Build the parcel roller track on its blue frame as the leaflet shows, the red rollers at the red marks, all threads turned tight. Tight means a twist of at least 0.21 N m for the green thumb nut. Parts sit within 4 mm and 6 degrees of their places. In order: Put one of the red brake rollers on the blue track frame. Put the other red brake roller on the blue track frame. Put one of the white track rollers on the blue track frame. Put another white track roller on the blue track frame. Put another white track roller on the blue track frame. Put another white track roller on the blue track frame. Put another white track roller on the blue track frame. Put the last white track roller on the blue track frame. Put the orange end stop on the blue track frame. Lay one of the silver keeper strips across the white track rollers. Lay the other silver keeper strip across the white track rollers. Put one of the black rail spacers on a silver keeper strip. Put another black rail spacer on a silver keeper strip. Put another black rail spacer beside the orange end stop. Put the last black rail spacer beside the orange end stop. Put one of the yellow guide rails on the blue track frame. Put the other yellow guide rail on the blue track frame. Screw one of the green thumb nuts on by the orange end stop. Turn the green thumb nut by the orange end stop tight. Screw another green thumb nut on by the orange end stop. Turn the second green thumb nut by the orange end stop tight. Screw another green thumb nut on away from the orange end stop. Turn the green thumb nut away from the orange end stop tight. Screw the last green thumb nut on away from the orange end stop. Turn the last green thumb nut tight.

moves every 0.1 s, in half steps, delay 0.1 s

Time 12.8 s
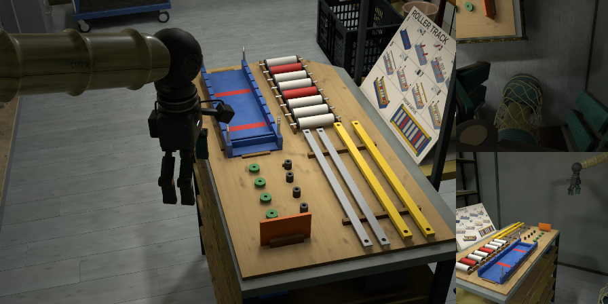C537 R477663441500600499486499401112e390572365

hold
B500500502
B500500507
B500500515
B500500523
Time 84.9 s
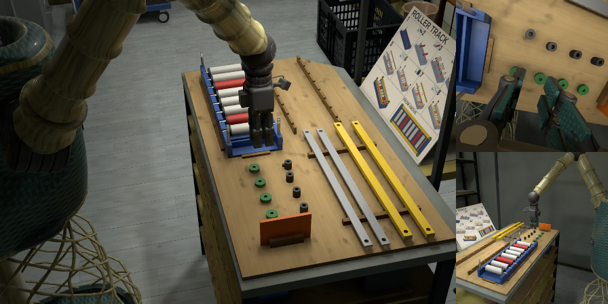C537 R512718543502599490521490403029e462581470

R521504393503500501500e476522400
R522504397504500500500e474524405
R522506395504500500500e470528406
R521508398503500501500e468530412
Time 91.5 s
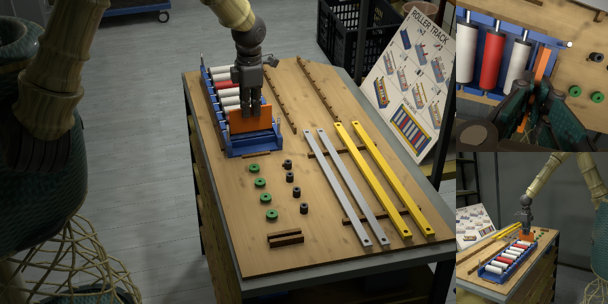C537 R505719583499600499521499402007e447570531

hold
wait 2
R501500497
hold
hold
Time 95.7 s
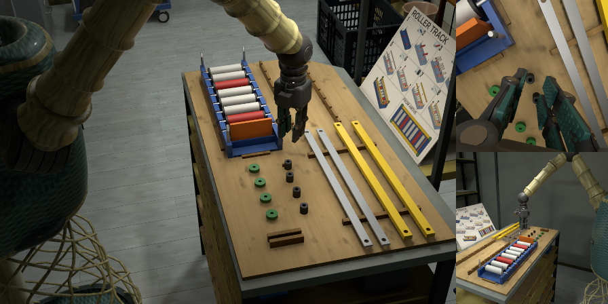C537 R533722557499600500588501453026e473584491

R541520463500462500500
R543520462499462498500
R541522463499462498500
R541524463499462498500
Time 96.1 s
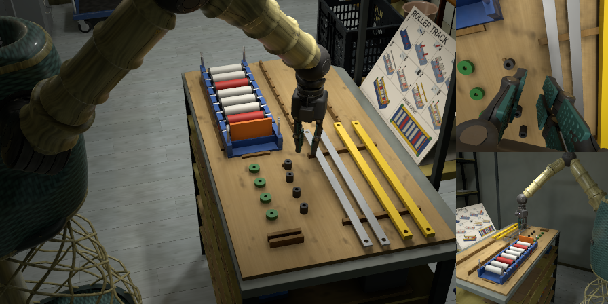C537 R542727549499600499598501481026e480593481

R541526463499462498500e529546452
R543530462499462498500e529548452
R541532463500464500500e528544461
R532530471500472500500e521536472
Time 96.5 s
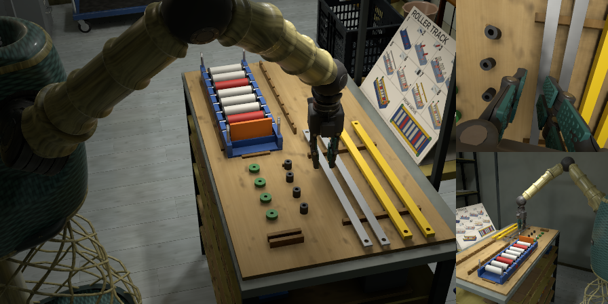C537 R552733540499600499600501509026e486603471

R518524485501482497500
R507514495499492498500
R502504499
R499500498
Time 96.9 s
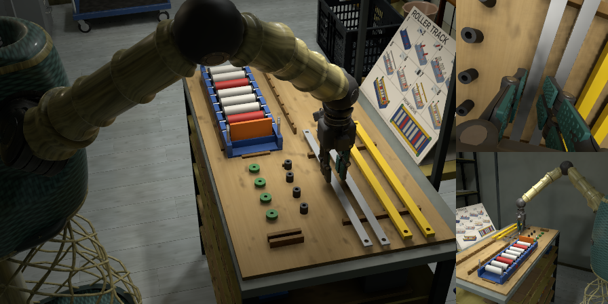C537 R555738537499600499598501521026e488606469

hold
R498498501
hold
R500498504500498500500
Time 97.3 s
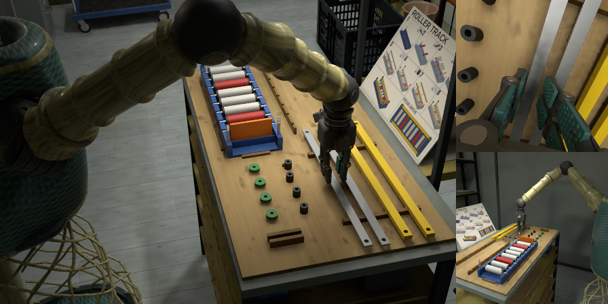C537 R555738536499600499598501521026e488606469

R498498505
hold
hold
hold
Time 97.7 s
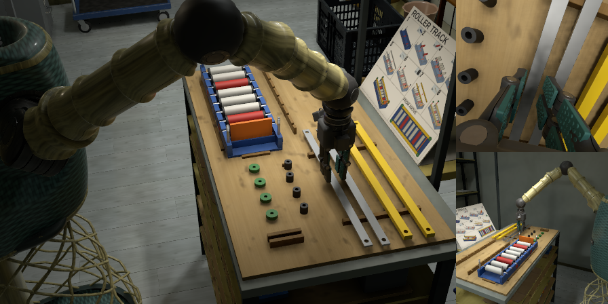C537 R555738537499600499598501521026e488606470

R500508500
R499516498
R499520498
R499518498499502498500
R498510501
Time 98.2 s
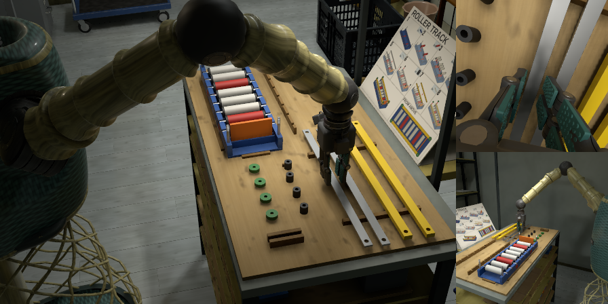C537 R555741537499600499598501521026e490607471

R499502503500500500500
hold
hold
R498498501500500500474
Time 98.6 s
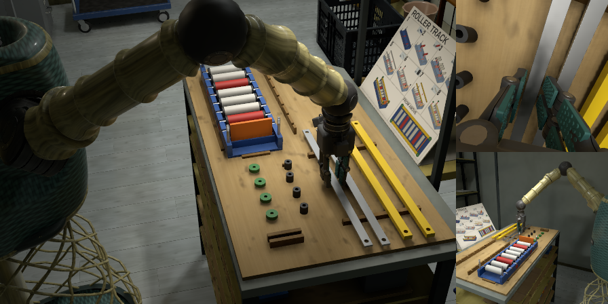C537 R555742537500600499598500521026e490607471

R498498501
hold
hold
hold
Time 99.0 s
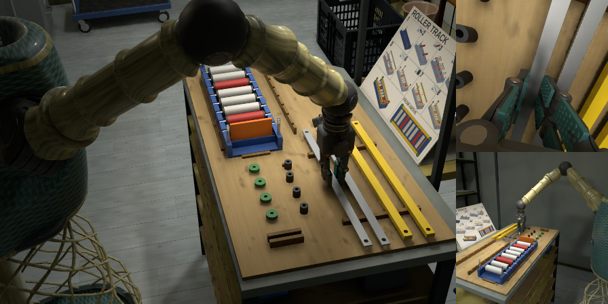C537 R555742537500600499598501521019e490607471

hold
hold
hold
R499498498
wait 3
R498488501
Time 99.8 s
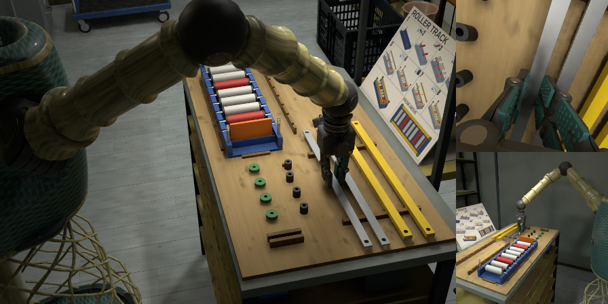C537 R555742536500600499598500521019e490607471

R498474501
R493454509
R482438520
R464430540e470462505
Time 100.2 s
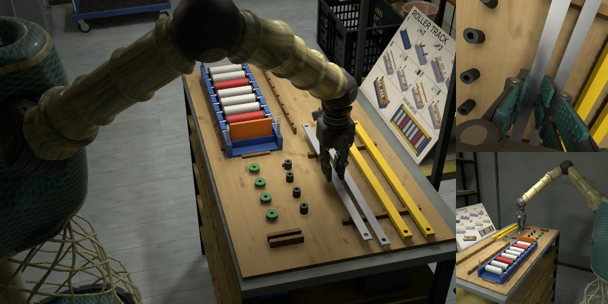C537 R554735538500600499598500521020e488605470

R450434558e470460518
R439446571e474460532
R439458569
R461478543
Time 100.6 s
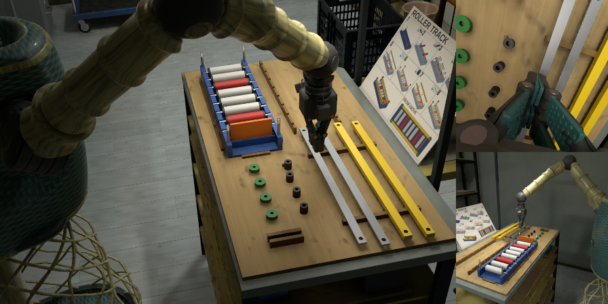C537 R542721552500600499598500521000e480594476

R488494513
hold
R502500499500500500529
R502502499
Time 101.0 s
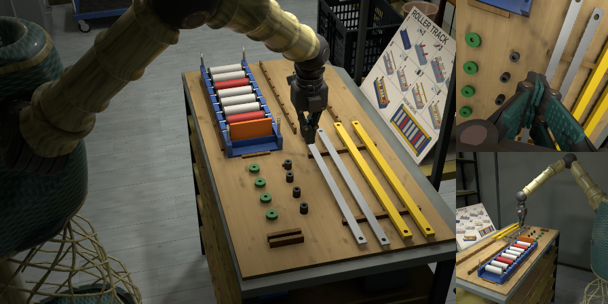C537 R541721553500600499598500521000e479593477

R504508494
R514520482
R527532470
R534544461
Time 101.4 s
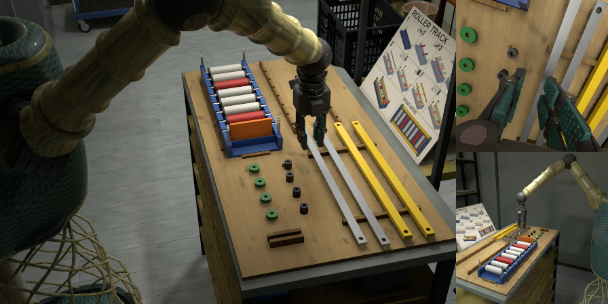C537 R543724550500600498598500521029e481596476

R538552455
R535550458500502500500
R531542464
R522530474
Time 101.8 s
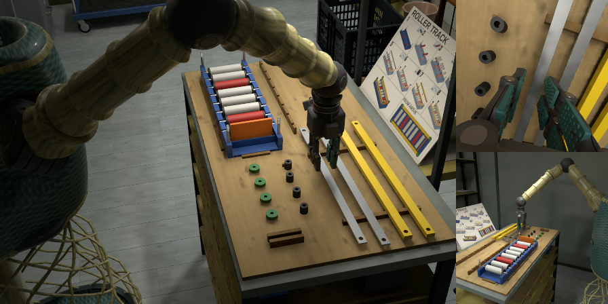C537 R551735541500600499598501520029e486602473

R511518485
R504508494
hold
hold
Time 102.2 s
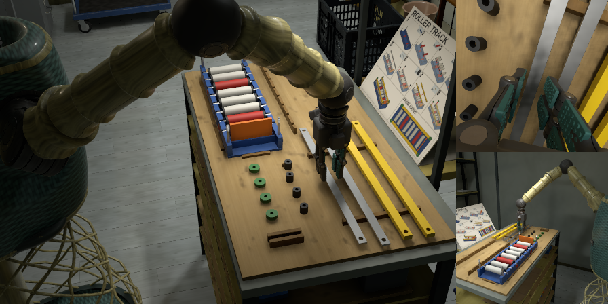C537 R553738539500600498598500520029e488604472

R500508500e504508494
R501516497
R501518497
R500516500
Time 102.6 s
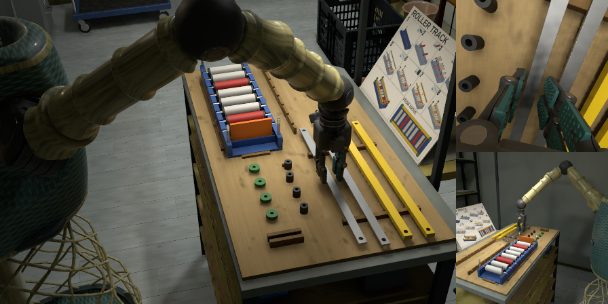C537 R553741538500600499598500520029e489606472

R499510503
hold
hold
R498498501500500500471
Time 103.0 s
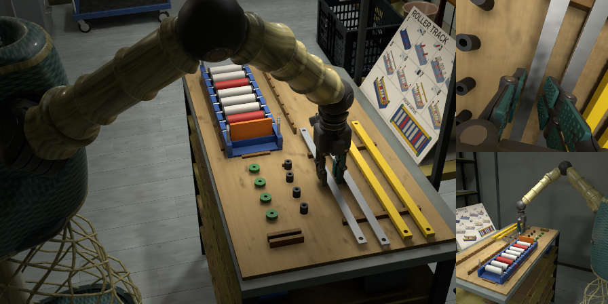C537 R553742538500600498598500520029e490607473

hold
hold
R500500500
hold
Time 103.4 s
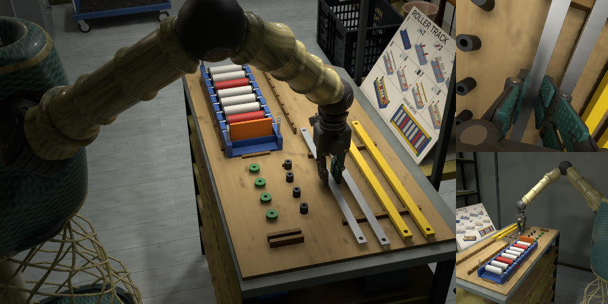C537 R553742538500600498598500520019e489606473

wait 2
R498490501
R498476501
R495456504
R490442513
